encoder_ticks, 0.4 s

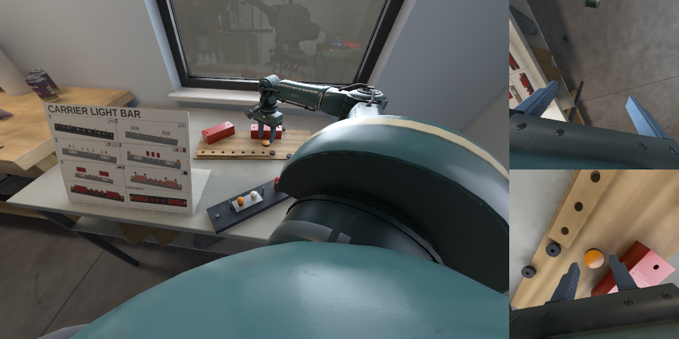R joints 51 78 -54 76 -97 86 -90, 417 -569 48, 0 0 -100, 100 -7 0, 49. L joints 124 42 -108 88 114 -97 44, 482 231 285, 0 0 -100, 0 100 0, 110. Torso joints 344. Base. Head -52 46. Camera 79 -63 473, 43 -55 -72, -78 -62 0
2630,2936,1435,2917,948,3027,1028,49,3459,2527,822,3051,3351,947,2544,110,344,0,0,2048,1462,2569

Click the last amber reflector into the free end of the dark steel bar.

2605,2926,1424,2904,947,2990,1024,49,3459,2527,822,3051,3351,947,2544,110,344,0,0,2048,1462,2569
